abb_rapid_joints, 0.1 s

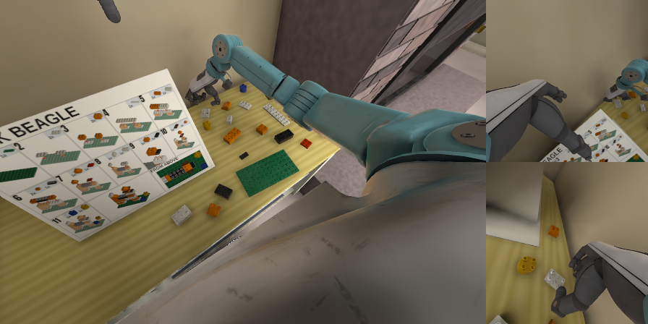R joints 68 20 -36 61 63 -72 -38, 667 -165 765, -1 -1 -100, 57 82 -1, 30, tips 16 16 107, 16 77 108, 6 44 74. L joints 133 5 -79 80 80 -98 73, 542 -30 1128, 0 0 -100, -100 0 0, 96, tips 15 12 123, 21 -106 124, 4 -106 125. Torso joints 185. Base. Camera 178 -34 1217, 40 -25 -88, -53 -85 0
T_ROB_R: MoveAbsJ [67.6,20.2,-35.7,61.1,62.6,-72.2,-37.9], vmax, fine, tool0;
T_ROB_R: g_MoveTo 29.8;
T_ROB_R: Set_thumb [16.1,15.8,106.9];
T_ROB_R: Set_index [15.9,77.4,107.7];
T_ROB_R: Set_middle [6.2,43.8,74.4];
T_ROB_L: MoveAbsJ [132.6,5.3,-79.5,79.6,79.8,-97.9,72.8], vmax, fine, tool0;
T_ROB_L: g_MoveTo 96.0;
T_ROB_L: Set_thumb [15.2,12.0,123.1];
T_ROB_L: Set_index [21.2,-105.7,124.2];
T_ROB_L: Set_middle [4.1,-106.2,125.3];
Set_torso [184.7];
Set_base [0.0,0.0,0.0];

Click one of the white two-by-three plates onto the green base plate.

T_ROB_R: MoveAbsJ [67.8,18.1,-35.9,56.0,62.8,-69.4,-42.2], vmax, fine, tool0;
T_ROB_R: g_MoveTo 29.6;
T_ROB_R: Set_thumb [16.0,15.7,106.7];
T_ROB_R: Set_index [15.8,77.6,107.7];
T_ROB_R: Set_middle [6.2,44.0,74.4];
